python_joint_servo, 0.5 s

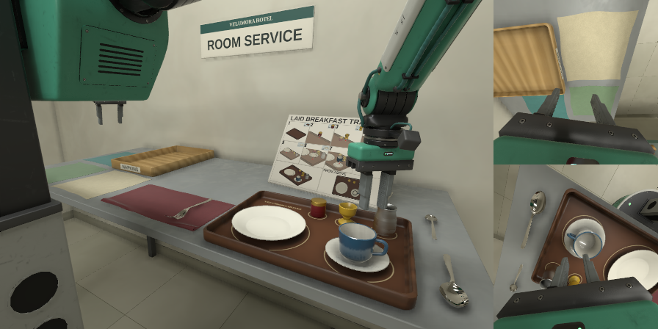R joints 24 104 -70 121 -104 45 -12, 291 -549 129, 0 0 -100, -61 80 0, 28. L joints 69 87 -86 136 -114 88 -54, 371 433 243, 6 25 -97, -96 26 0, 62. Torso joints 789. Base. Camera -258 -571 335, 84 49 -25, 50 -86 0
right.servo_j([0.424, 1.809, -1.216, 2.106, -1.807, 0.790, -0.206])
right.gripper.move(0.028)
left.servo_j([1.212, 1.520, -1.495, 2.378, -1.998, 1.542, -0.938])
left.gripper.move(0.062)
torso.move(0.789)
base.move(0.000, 0.000, 0.000)

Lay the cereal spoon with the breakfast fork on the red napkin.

right.servo_j([0.474, 1.840, -1.278, 1.932, -1.609, 0.751, -0.127])
left.servo_j([1.213, 1.520, -1.494, 2.378, -1.997, 1.543, -0.939])
